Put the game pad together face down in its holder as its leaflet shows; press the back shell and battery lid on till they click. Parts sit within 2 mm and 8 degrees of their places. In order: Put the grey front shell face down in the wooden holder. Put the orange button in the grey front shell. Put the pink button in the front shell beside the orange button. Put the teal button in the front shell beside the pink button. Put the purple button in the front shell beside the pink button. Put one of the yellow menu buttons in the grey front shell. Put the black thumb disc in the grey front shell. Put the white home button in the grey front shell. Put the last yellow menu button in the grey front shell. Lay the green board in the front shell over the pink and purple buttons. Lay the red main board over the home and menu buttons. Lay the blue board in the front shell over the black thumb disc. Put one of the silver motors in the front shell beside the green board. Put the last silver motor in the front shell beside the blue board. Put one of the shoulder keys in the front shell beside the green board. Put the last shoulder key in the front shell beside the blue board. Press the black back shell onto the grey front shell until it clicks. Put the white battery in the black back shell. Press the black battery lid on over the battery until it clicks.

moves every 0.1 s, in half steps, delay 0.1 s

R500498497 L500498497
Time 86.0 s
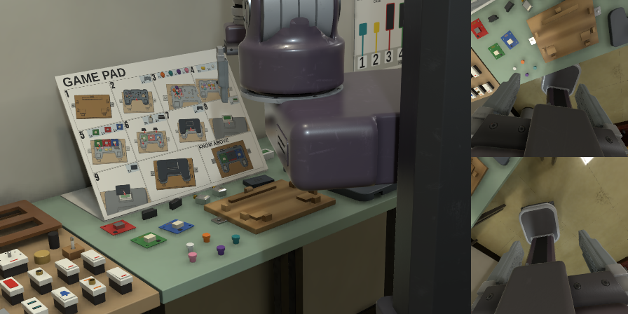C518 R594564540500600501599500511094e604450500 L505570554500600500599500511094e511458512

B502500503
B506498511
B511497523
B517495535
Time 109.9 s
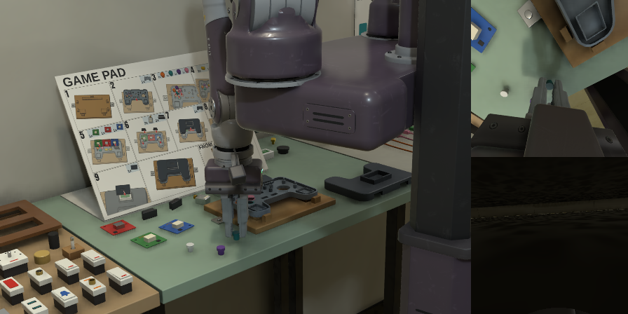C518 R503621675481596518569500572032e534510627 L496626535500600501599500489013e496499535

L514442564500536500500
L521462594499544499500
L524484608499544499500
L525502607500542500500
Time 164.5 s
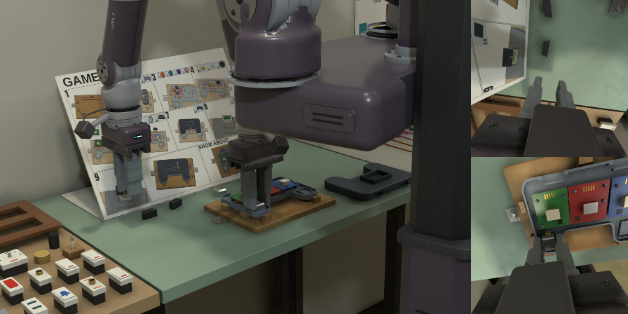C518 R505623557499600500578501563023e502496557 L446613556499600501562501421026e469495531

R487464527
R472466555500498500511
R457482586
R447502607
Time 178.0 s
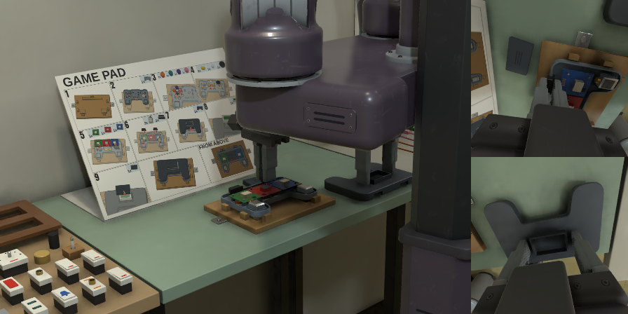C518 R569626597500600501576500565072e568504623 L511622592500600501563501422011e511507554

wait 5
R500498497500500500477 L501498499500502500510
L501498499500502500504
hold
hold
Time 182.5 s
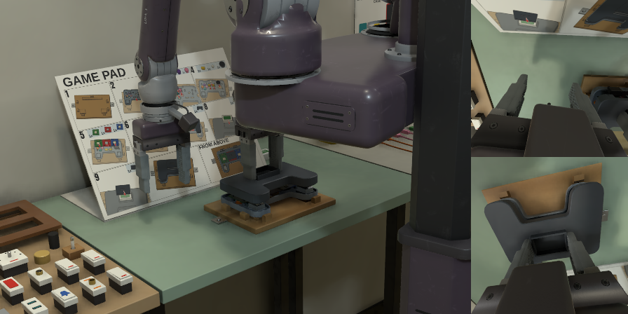C518 R508615578499600500422500437057e509487578 L462613563500600500586500551072e479494536

R500510500
R501508499
R501506499
hold
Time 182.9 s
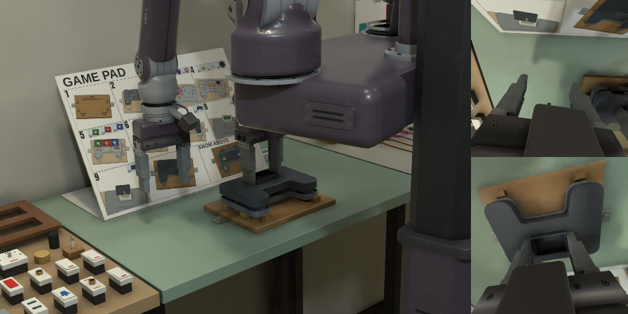C518 R508617578499600501422499438057e508490578 L462613563500600500586500551072e479494536

hold
hold
hold
hold
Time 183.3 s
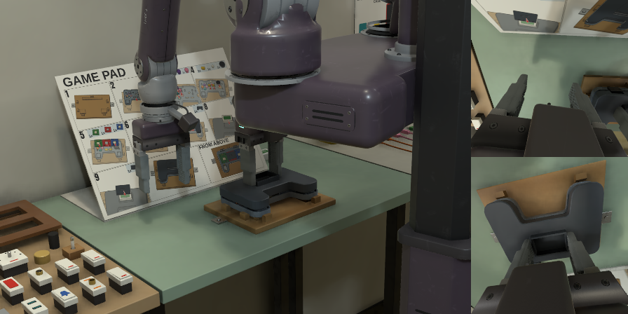C518 R508618578500600500422500437057e508491578 L462613563500600500586500551072e479494536

hold
R501502499
R501506499
R501508499
R501508499
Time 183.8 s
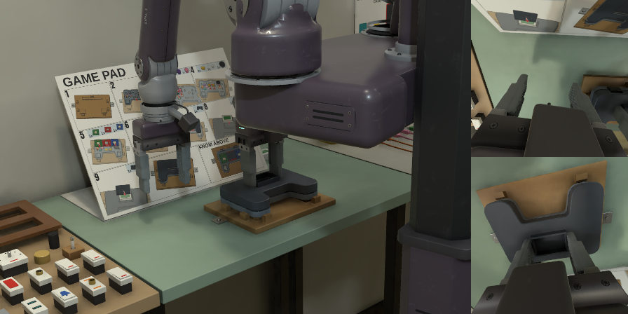C518 R508618578499600500422500437057e507491578 L462613563500600500586500551072e479494536

R503510500
R503512500
R503516500
R501518499
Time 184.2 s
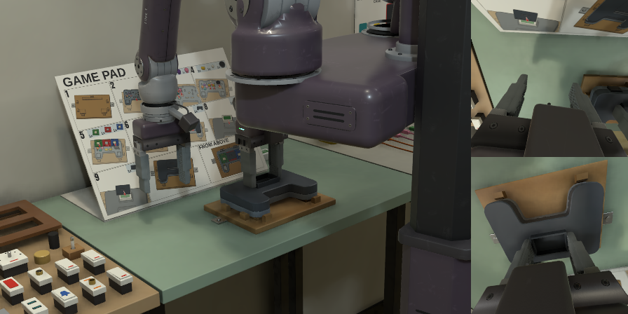C518 R508619578499600500422500437057e507492578 L462613562500600500586500551072e479494536

hold
R501514499
R503506500
R503496500
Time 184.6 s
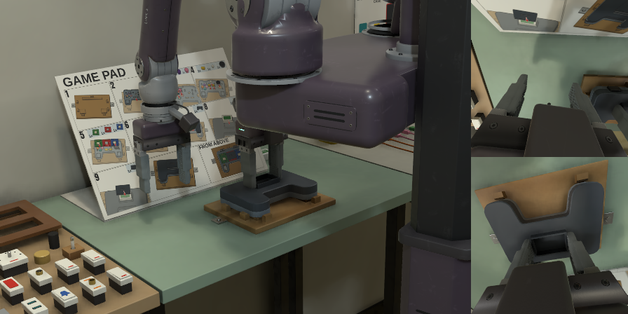C518 R508619578499600500422500437057e507492578 L462613562500600500586500551072e479494536

R503494500
hold
R501498499
R500500497
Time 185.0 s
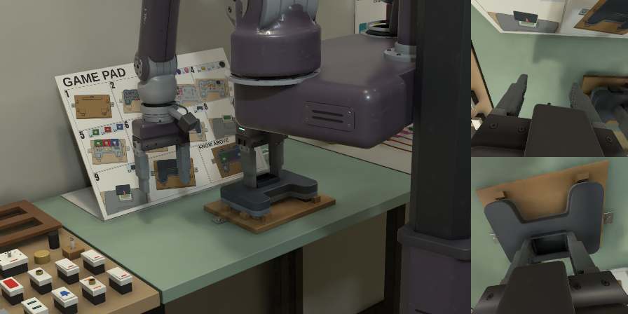C518 R508619578500600500422500437057e507492578 L462613563500600500586500551072e479494536

hold
hold
hold
R501498499500500500510
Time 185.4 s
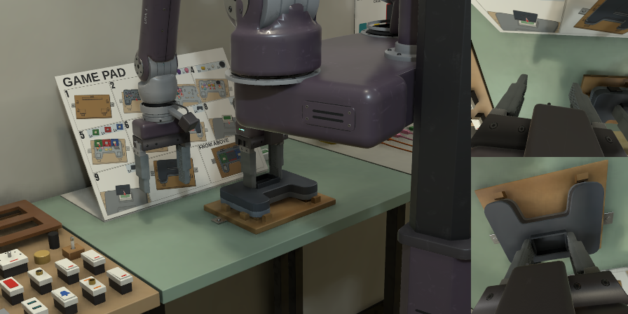C518 R508619578499600500422500437057e507492578 L462613563500600500586500551072e479494536

R501498499500500500509
hold
hold
R500492500
R501480499
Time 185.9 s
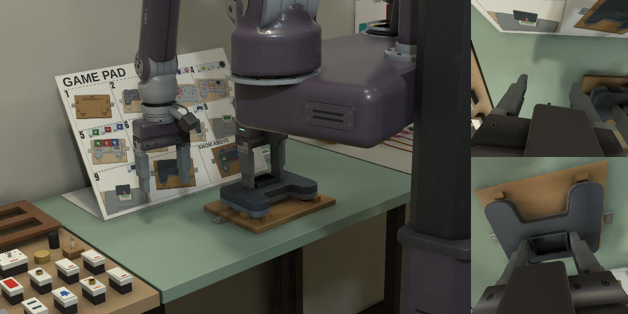C518 R508619578499600500422500437066e507492578 L462613563500600500586500551072e479494536

R510468516500512500500
R523464541500532500500
R537472573500556500478
R549490600500578500500
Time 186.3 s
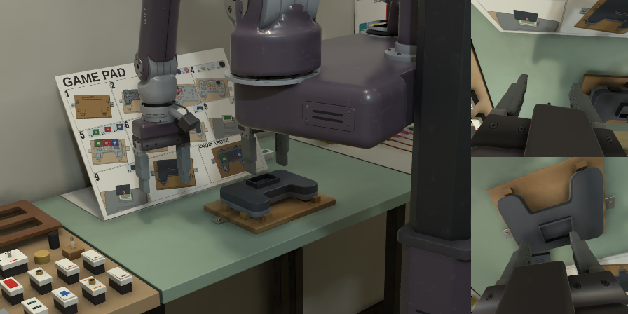C518 R511612584499600500413499450066e511486582 L462613562500600500586500551072e479494536

R556504616500588500500
R560510620501592499500
R556512621501594499500
R547512621503594500500
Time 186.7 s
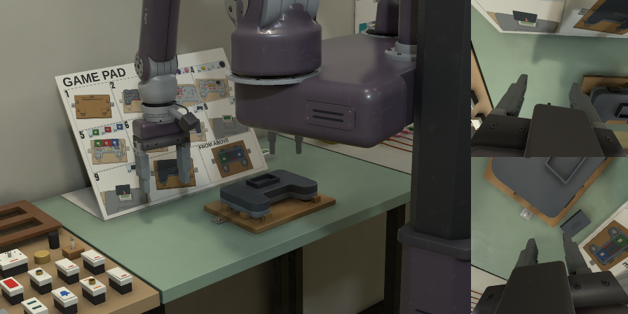C518 R523613610499600500401499513044e525486604 L462613563500600500586500551072e479494536

R528512621503590500500
R494512623501586501500
R461514615500566500500
R432516602501532499500
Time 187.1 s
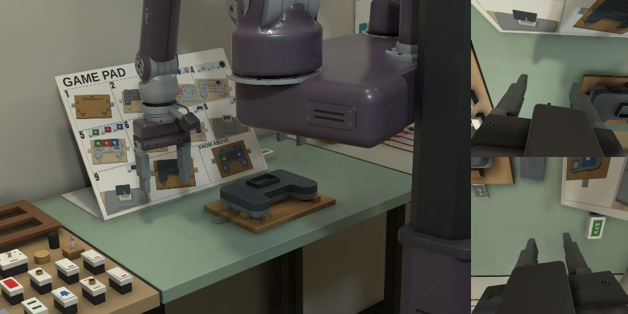C518 R526616636499600500428499570044e536490618 L462613563499600500586500551072e479494536

R426518579
R442522553
R467518529
R487508510
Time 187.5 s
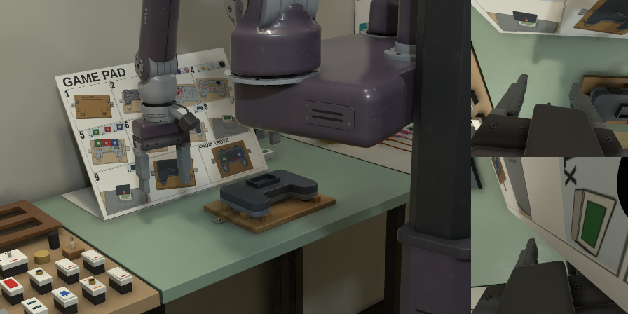C518 R513620651500600500434500575044e531501622 L462613563500600500586500551072e479494536

hold
hold
hold
hold
hold
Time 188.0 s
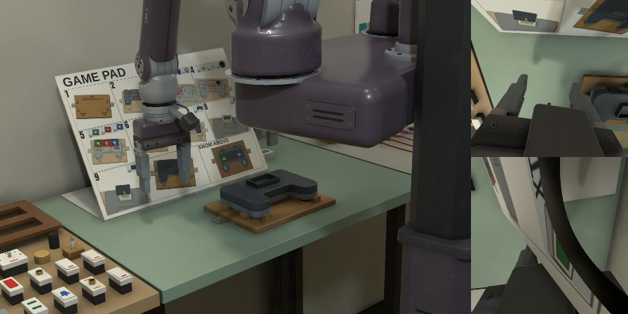C518 R512621652499600501434499575044e531503622 L462613563500600500586500551072e479494536

R497498497
hold
hold
hold
R503516497
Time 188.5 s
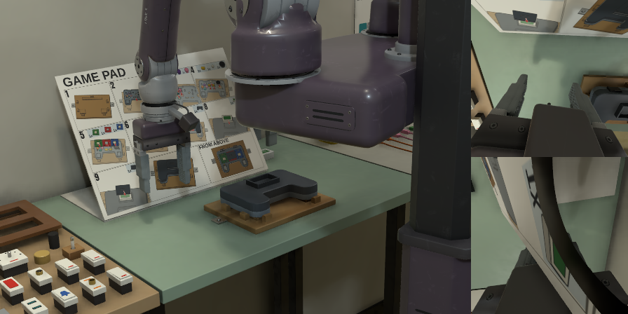C518 R512621652499600501434499575044e530503622 L462613563500600500586500551072e479494536

R503534497
R503534497
R500522497
hold
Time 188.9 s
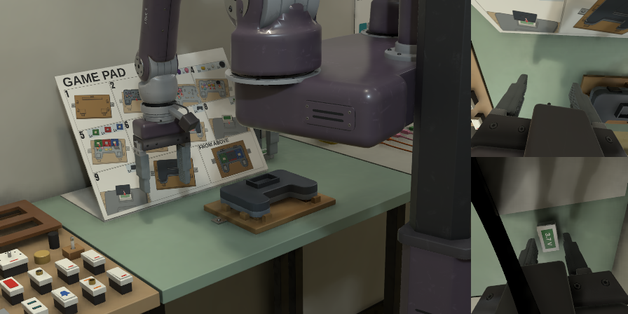C518 R512627652499600501434499575044e530508623 L462613563500600500586500551072e479494536

R500500497501500499478
hold
hold
hold
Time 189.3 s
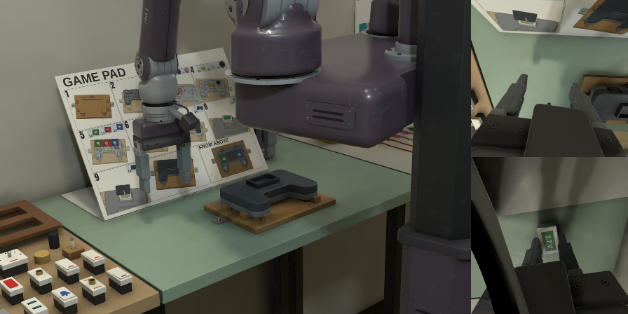C518 R512628652500600501434499575029e530509623 L462613563500600500586500551072e479494536

R501496499
R501486499
R503472494500500500504
R520458478
R542450457
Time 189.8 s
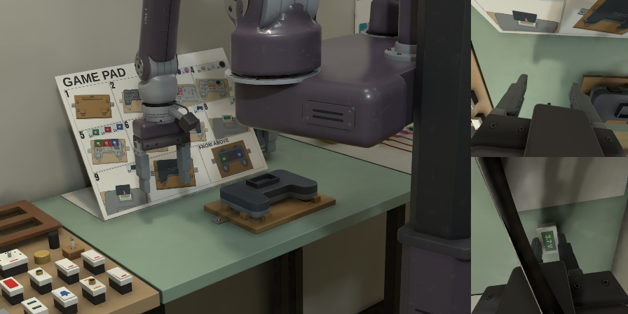C518 R513624651500600501434499575029e530507622 L462613563500600500586500551072e479494536

R565456432500502500500
R578468411
R561476391499502499500
R531480376497502500500
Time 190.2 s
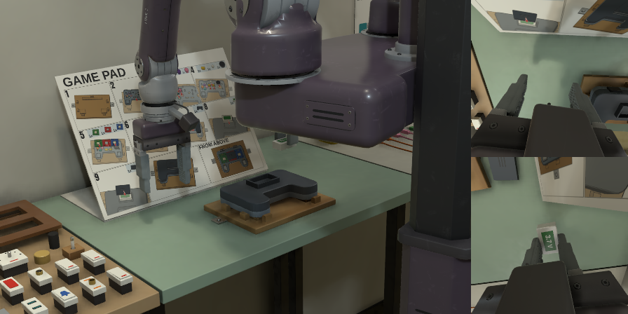C518 R526616636499600502435498576029e535493619 L462613563500600500586500551072e479494536

R495480371499502499500
R468480372499502499500
R454482375499502499500
R446482377
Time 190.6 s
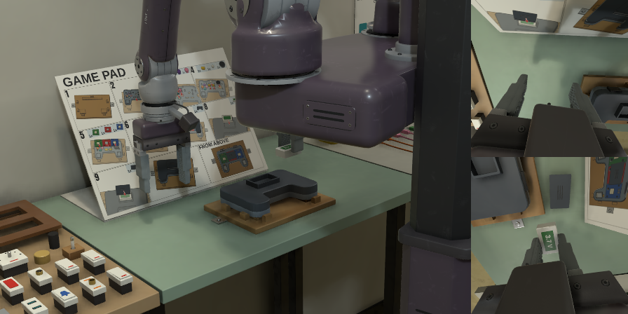C518 R523613609500600502436498577029e528486608 L462613563500600500586500551072e479494536

R447484379499502501500
R451488386
R461498410496502501500
R473508440
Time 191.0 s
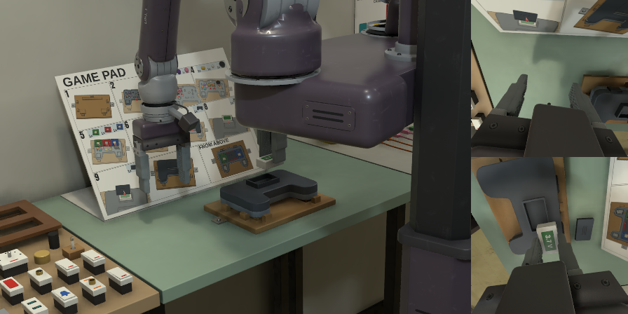C518 R513610585500600502437498578029e515483585 L462613563500600500586500551072e479494536

R486508471
Re475506500
R501500499
R501500499
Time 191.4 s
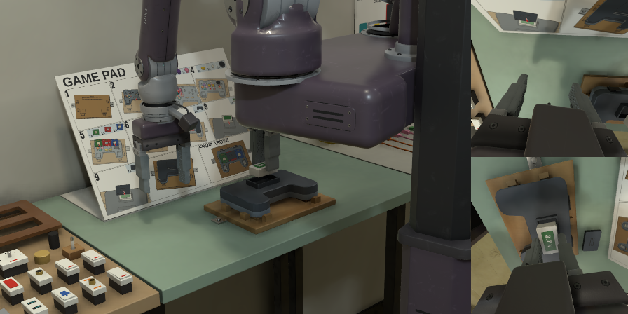C518 R510611579499600500437499578029e511484578 L462613563500600500586500551072e479494536

hold
R500500497
R500506500
R499514501
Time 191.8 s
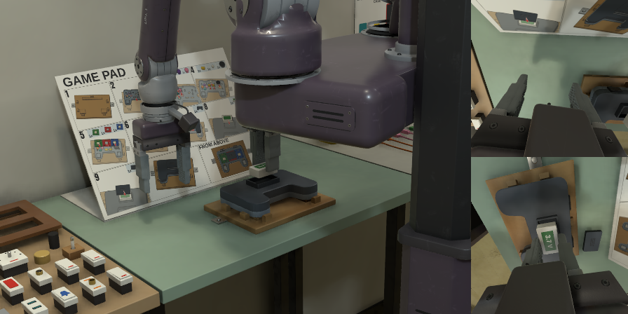C518 R510612579499600500437499578029e510485579 L462613563500600500586500551072e479494536

R500516500
R501516499501500501500
R501512499
R501510499
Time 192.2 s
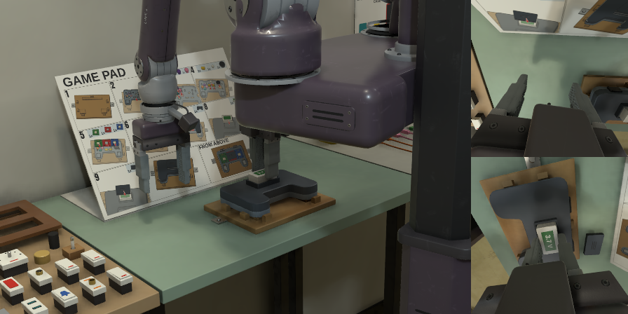C518 R509616579499600501437499578029e509488579 L462613563500600500586500551072e479494536

hold
hold
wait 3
R503498500
hold
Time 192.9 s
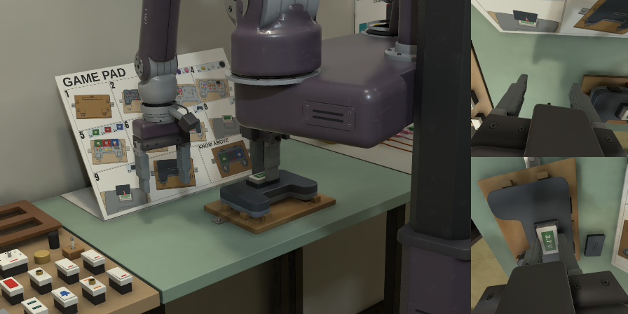C518 R510617579499600501437499578029e508490579 L462613563500600500586500551072e479494536

hold
hold
R501500499500500500510
R501500499500500500509
hold
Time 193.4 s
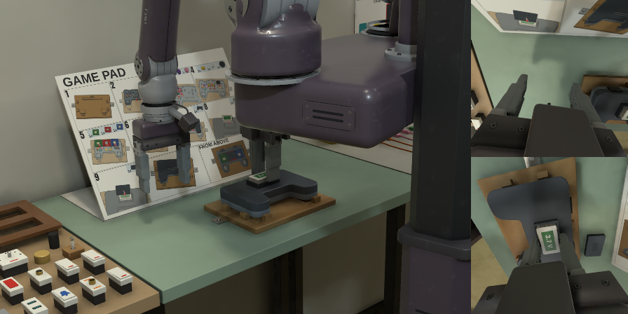C518 R510617579499600501437499578039e508490579 L462613563500600500586500551072e479494536

R501498499
R501490499
R501478499
R513466504500504500500 L510492507
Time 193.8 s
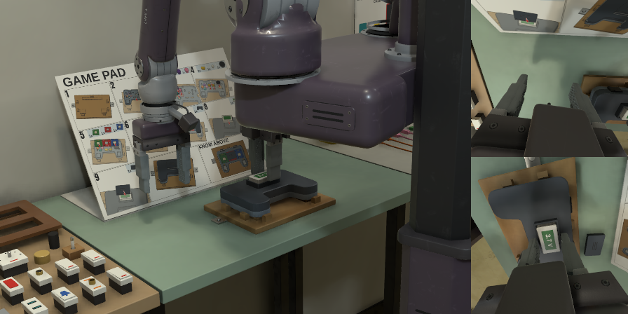C518 R510615579499600501437499578038e509489579 L462613563500600500586500551072e479494536

R531456515500514500500 L522478520
R553456529500524500500 L546480542
R578464544500530500500 L571494568
R595472553499534499500 L586510584
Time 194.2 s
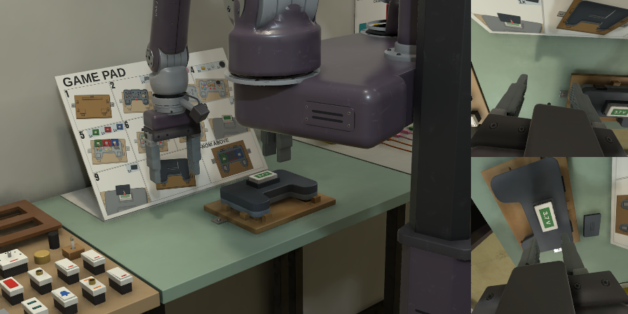C518 R518607584498600501447499585038e515481583 L469611569499600500586500551072e483492538

R601478556500538497500 L592520589
R599484554501538499500 L593524591
R595486553501536499500 L593524591
R580494542503528497500 L593524588
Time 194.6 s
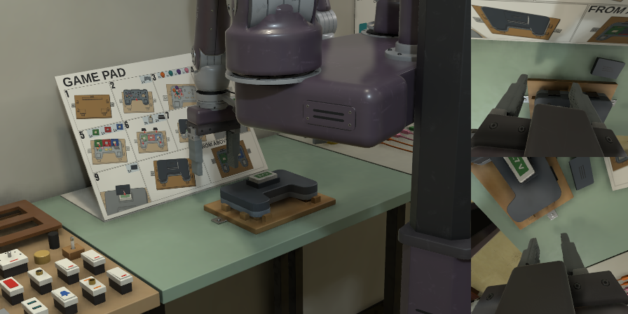C518 R539603596498600500471499596038e532476600 L488615589499600499586501551072e496499549

R557504528503520497500 L590526585
R532508513501512496500 L575528572
R513506504 L553530549
L529522527
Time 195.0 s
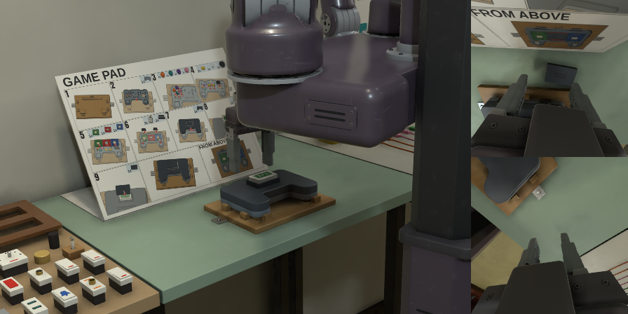C518 R549603602499600501484499599038e546477609 L505621606499600499586501551072e507512557

L513510510
hold
hold
hold
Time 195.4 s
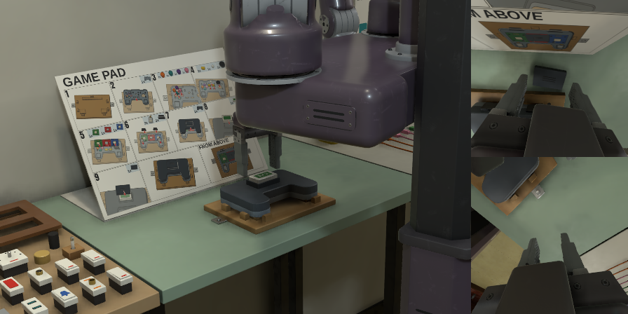C518 R549604602500600501484499599038e545477609 L508623608500600500586500551072e510517558

L499518499503500500500
L497534500
L499532499
L500522497
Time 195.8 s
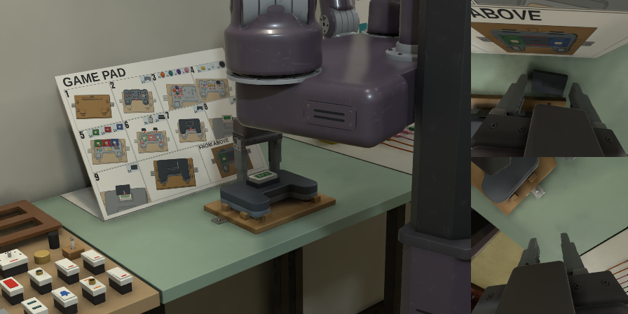C518 R549604602500600501484499599038e545477609 L507628608500600501586500551072e509521558

L500510497
L500502497500500500477
hold
hold
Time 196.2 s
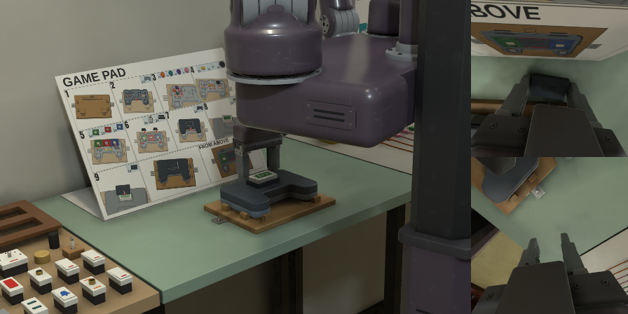C518 R549604602500600501484499599038e545477609 L507630608500600501586500551057e509524558

hold
L500496497
L500486497
L501472496
L502452487500498500500
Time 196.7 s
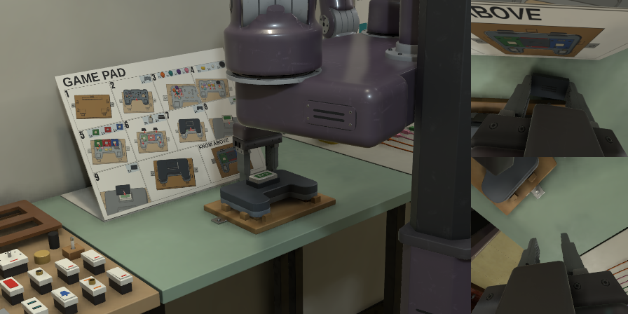C518 R549604602500600501484499599038e545477609 L507628608500600501586500551057e509523558

L502434473500494500500
L502430442500490500500
L506438411499488499500
L508454393497486500500
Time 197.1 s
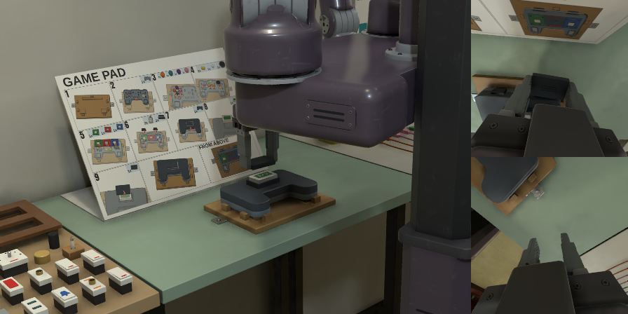C518 R549604603500600501484499599038e545477609 L508616600500600502583499556057e510507555

L508470393497488500500
L504490415497492500500
L502504442497494500500
L502506470
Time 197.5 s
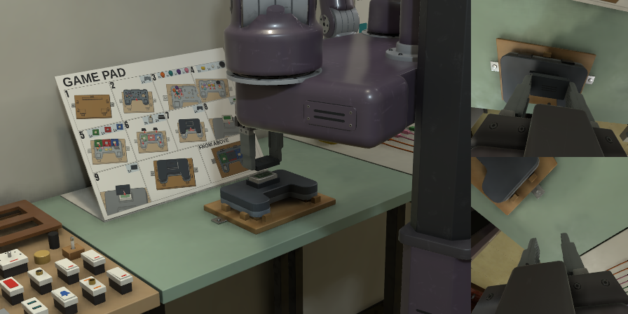C518 R549604602500600501484499599038e545477610 L509611581500600502579499562057e510493547

hold
hold
L499498496
Re507498490
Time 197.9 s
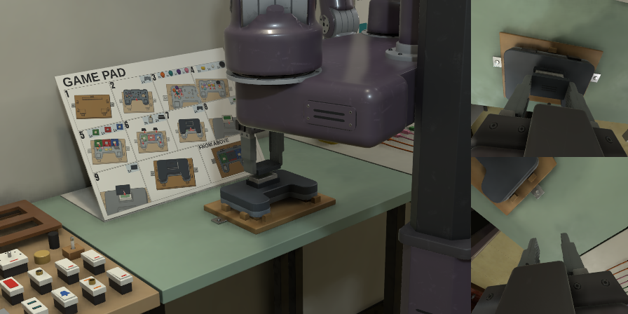C518 R549604602500600501484499599038e545477610 L509612579500600501578500562057e510493546

L499504496
L499508496
L500510497
L500510497
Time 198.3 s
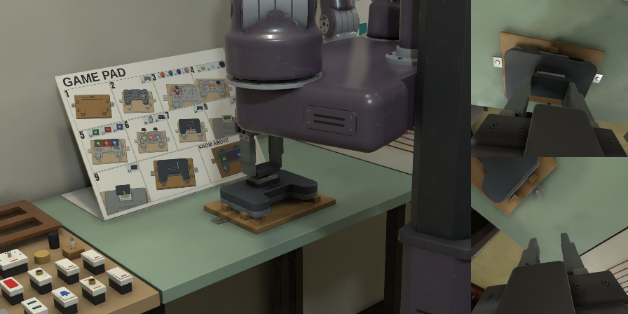C518 R549604602500600501484499599038e546477608 L509613578500600501578500562057e510493546

L500508497
L500506497
hold
hold
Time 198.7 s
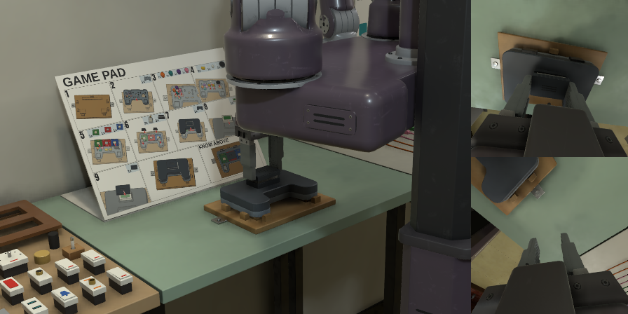C518 R549604602500600501484499599038e546477608 L509615578500600501578500562057e510495546

L500498497
L500494497
L499492499
hold
L500500500
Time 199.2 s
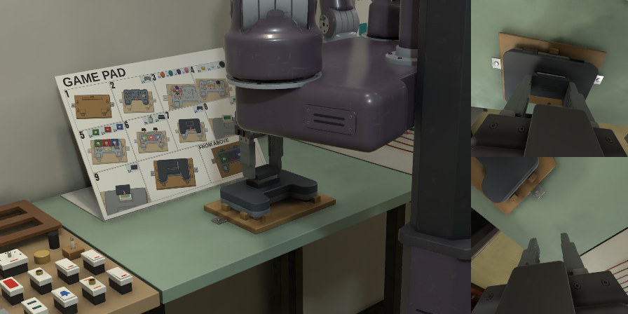C518 R549604602500600501484499599038e546477608 L509614578500600501578500562057e510495546

L501502499
L500504497
hold
L500502497
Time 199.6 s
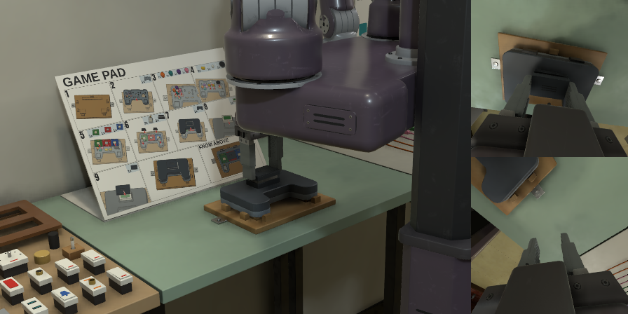C518 R549604602500600501484499599038e546477608 L509615578500600501578500562057e510495546

hold
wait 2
L501500499
L501504499
L499506499
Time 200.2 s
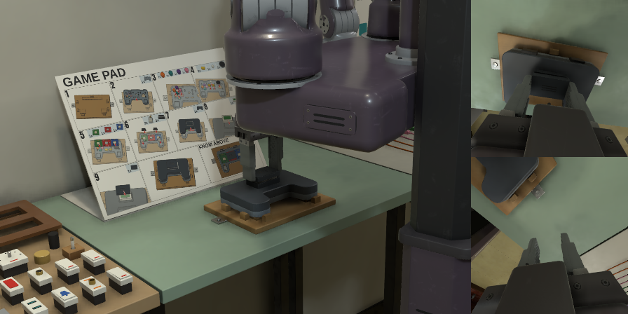C518 R549604602500600501484499599038e546477608 L509615578500600501578500562057e510496546

L499506499
L500506497
L500508497
L500510497
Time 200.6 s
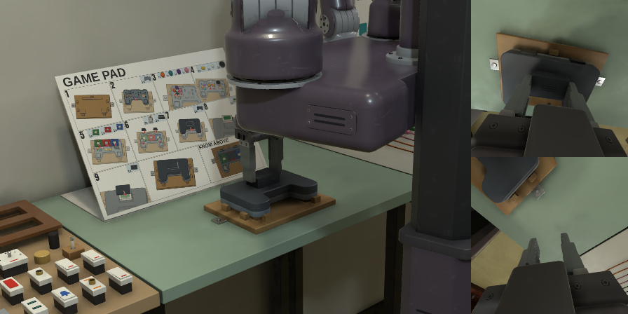C518 R549604602500600501484499599038e546477608 L509616579500600501578500562057e510496547

L500510497
L499510499
L499508499
L499502499
L499494499
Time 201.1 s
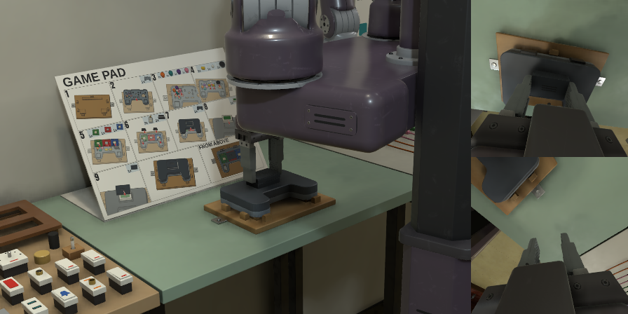C518 R549604602500600501484499599038e546477608 L509616578500600501578500562057e510497547

hold
hold
hold
L499498499
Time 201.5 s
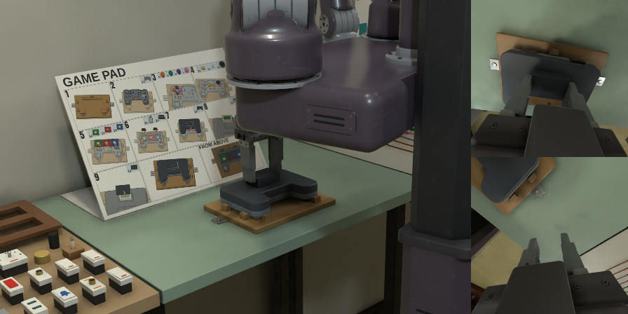C518 R549604602500600501484499599038e546477608 L509616578500600501578500562057e510496547

L499500499
hold
hold
L499498499501500501510
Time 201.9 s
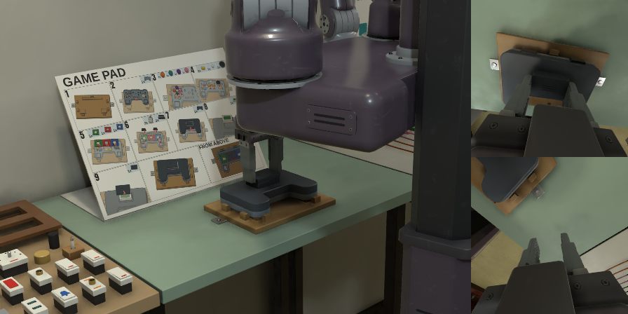C518 R549604602500600501484499599038e546477608 L509616578500600501578500563057e510496547

L499498499501500501509
hold
hold
L503492497
L503478497
